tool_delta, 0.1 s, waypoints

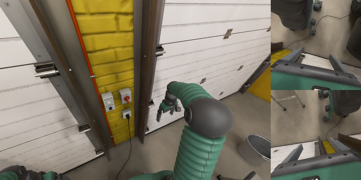R 210 601 420, 0 100 0, -88 0 -48, 110. L -381 662 55, 0 100 0, -88 0 -48, 110. Base. Head -29 40. Camera 1447, 0 65 76, 100 0 0

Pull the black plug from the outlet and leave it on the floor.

R500500500500500500500 L500499500500500500500 B481515578 E498501
